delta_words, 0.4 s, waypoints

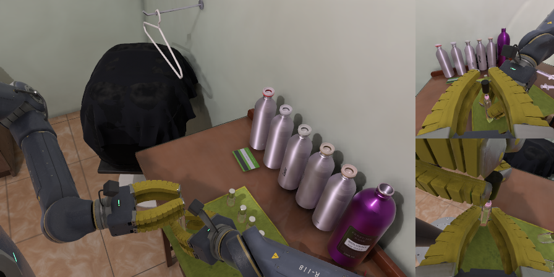R -50 709 414, -60 55 58, 69 0 72, 13. L -47 605 414, 97 0 23, 23 0 -97, 14. Camera 756, 1 71 71, 100 -2 0

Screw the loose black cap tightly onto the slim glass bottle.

R right 0 tipnear 1 close 10 L down 16 close 4
